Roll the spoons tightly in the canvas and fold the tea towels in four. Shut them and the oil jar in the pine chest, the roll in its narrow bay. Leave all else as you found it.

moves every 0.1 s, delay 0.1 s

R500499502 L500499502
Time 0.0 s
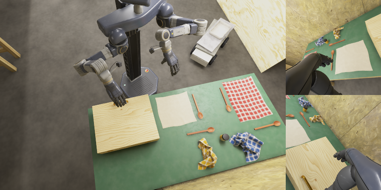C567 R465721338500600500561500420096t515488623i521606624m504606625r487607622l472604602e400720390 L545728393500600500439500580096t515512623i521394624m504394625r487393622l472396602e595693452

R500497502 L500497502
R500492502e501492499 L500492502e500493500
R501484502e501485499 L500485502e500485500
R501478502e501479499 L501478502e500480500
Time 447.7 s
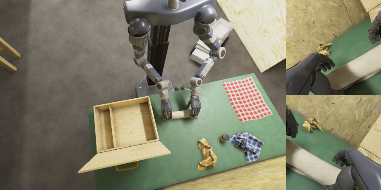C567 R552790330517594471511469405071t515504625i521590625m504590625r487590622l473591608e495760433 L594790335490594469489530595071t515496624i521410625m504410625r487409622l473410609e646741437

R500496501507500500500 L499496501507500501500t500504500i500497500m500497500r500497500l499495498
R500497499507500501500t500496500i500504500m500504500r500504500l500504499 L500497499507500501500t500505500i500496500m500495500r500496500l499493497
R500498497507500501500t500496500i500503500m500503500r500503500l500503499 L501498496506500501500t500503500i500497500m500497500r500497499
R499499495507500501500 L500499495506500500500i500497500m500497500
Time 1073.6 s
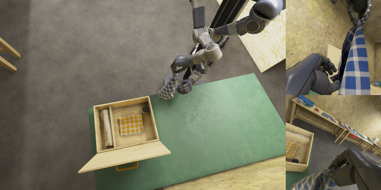C567 R552702370481598495404482520000t515543623i521557626m505553625r488550621l472552610e596694436 L564756368409519462486571569019t516468623i521435625m504434625r487433622l472431609e624710450

L493500497t499503502i500501501m500502501e503504496
Lt500497500i500502500m500502500r500504500l500504500
L499500501t501489497i500507499m500504499r500505500l500505500
Lt500501500i500501500m500501500r500499500l501500500
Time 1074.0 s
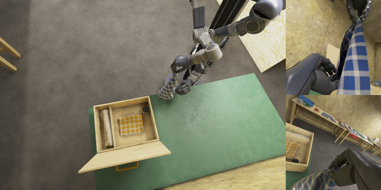C567 R552702370481598495404482520000t515543623i521557626m505553625r488550621l472552610e596694436 L562756367409519462486571569018t515468624i521436625m504435625r487436622l472434610e625711449

Lr500498500
Lr500497500
Lm500499500l500499500
Li500499500
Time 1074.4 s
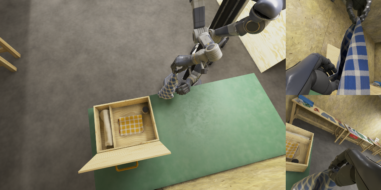C567 R552702370481598495404482520000t515543623i521557626m505553625r488550621l472552610e596694436 L562756367409519462486571569019t515470624i521436625m504436625r487435622l473434609e625711449

hold
hold
hold
hold
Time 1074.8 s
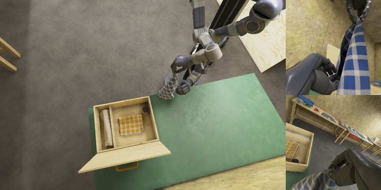C567 R552702370481598495404482520000t515543623i521557626m505553625r488550621l472552610e596694436 L562756367409519462486571569020t515470624i521436625m504435625r487435622l473434610e625711449

hold
hold
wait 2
Lt500495500i500505500m500505500r500505500l500505500
hold
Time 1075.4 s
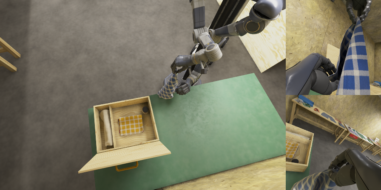C567 R552702370481598495404482520000t515543623i521557626m505553625r488550621l472552610e596694436 L562756367409519462486571569018t515470624i521436625m504436625r487436622l473434610e625711449

Li500505500m500505500r500505500l500506500
Lt500496500i500505500m500505500r500506500l500506500
Lt500496500i500505500m500505500r500505500l500506500
Lt500496500i500505500m500505500r500506500l500506500
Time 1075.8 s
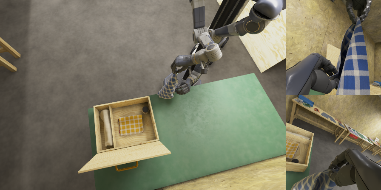C567 R552702370481598495404482520000t515543623i521557626m505553625r488550621l472552610e596694436 L562756367409519462486571569007t515464624i521442626m504442626r487442622l472441610e625711449

Lt500496500i500506500m500506500r500506500l500506500
Lt500496500i500506500m500506500r500506500l500506500
Lt500496500i500506499m500506500r500506500l500505499
Lt500494500i500506498m500505499
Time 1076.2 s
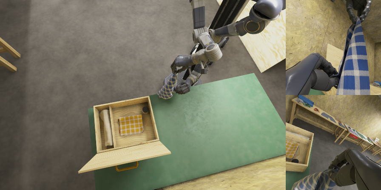C567 R552702370481598495404482520000t515543623i521557626m505553625r488550621l472552610e596694436 L562756367409519462486571569000t515462625i521448626m504450626r487450622l472450610e625711449

Lt500493499
Lt500492497i499506498
Lt501484494i499510497m501505498
Lt502476490i498514494m501507496
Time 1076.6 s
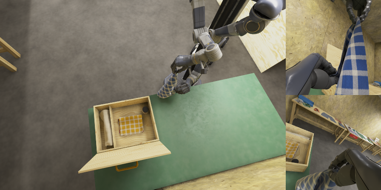C567 R552702370481598495404482520000t515543623i521557626m505553625r488550621l472552610e596694436 L562756367409519462486571569000t515461625i521449626m504451626r487453622l472451609e625711449

Lt503475489i498515494
hold
Lt503475490
hold
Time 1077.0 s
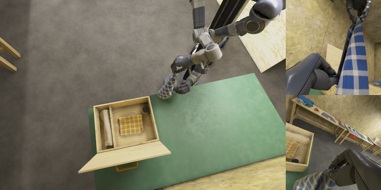C567 R552702370481598495404482520000t515543623i521557626m505553625r488550621l472552610e596694436 L562756367409519462486571569000t513460625i517449625m504452625r487453622l472451609e625711449

hold
hold
hold
hold
